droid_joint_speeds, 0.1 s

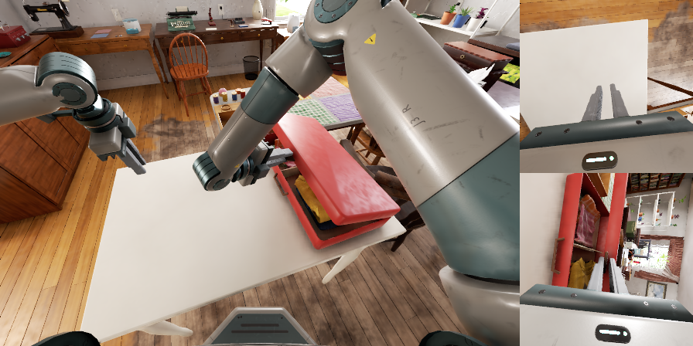R joints 114 -12 -131 110 -99 106 84, 575 -79 169, 60 -71 -38, 13 -38 92, 13. L joints 99 64 -90 126 88 -93 -10, 516 341 182, 17 5 -98, 94 30 18, 19. Torso joints 638. Base. Head 0 48. Camera 134 3 581, 67 0 -75, 0 -100 0

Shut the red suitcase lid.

[-0.21, -0.20, -0.17, -0.16, -0.04, 0.08, 0.03, 0.88, 0.00, 0.00, 0.00, 0.00, 0.00, 0.00, 0.00, 0.85, 0.000, 0.000, 0.000, 0.00, 0.00, 0.00]
